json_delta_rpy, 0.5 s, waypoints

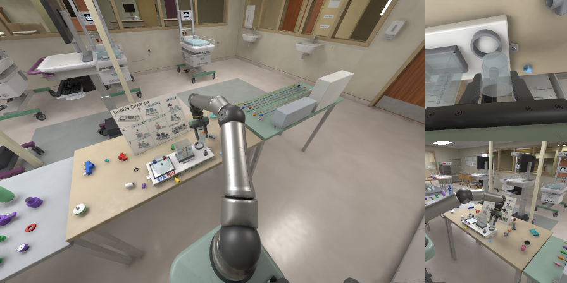R 591 -179 114, -43 8 -90, -7 -100 -5, 47. Base. Camera 2 107 705, 61 -38 -69, -52 -85 0

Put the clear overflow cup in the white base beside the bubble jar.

{"arm": {"position": {"x": 14.3, "y": 19.4, "z": -18.0}, "rotation": {"roll": -2.7, "pitch": 4.3, "yaw": -10.5}, "grip": 0.39}, "base": {"forward": 0.0, "left": -0.4, "turn_left": 0.0}}
